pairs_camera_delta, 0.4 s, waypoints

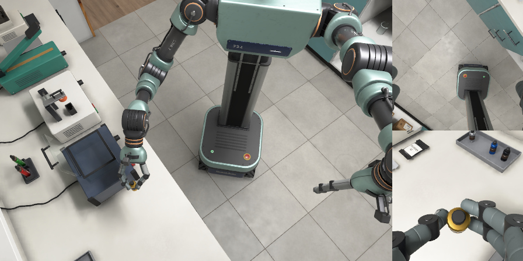R -220 189 1028, -8 95 29, -99 -10 5, 15, tips 0 -17 145, 12 12 146, -12 17 147. L 373 155 711, 0 43 90, -99 -15 7, 126, tips 0 75 145, 12 -74 147, -12 -74 147. Camera 1213, 0 -43 -90

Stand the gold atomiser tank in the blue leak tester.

R: position x=-120 y=-87 z=-14 rotation rx=+0.1 ry=+7.3 rz=+16.5 grip=-15 thumb thumb_x=+0 thumb_y=+16 thumb_z=-7 index index_x=+0 index_y=-9 index_z=-3 middle middle_x=+0 middle_y=-15 middle_z=-6 | L: position x=-1 y=+0 z=+0 rotation rx=-0.1 ry=+0.0 rz=+0.0
